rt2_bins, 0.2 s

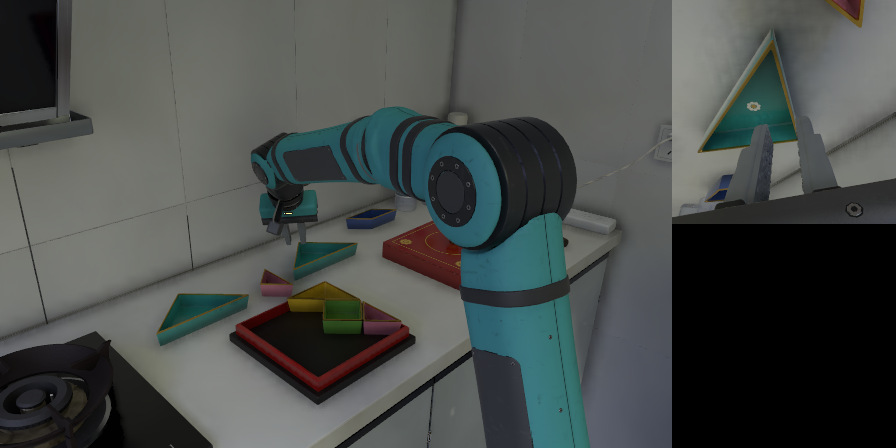R 874 26 81, 38 -25 -89, 40 91 -9, 20. Camera -181 382 587, 85 -36 -39, -39 -92 0

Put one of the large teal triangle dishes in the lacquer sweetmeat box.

0 134 126 122 128 128 128 209
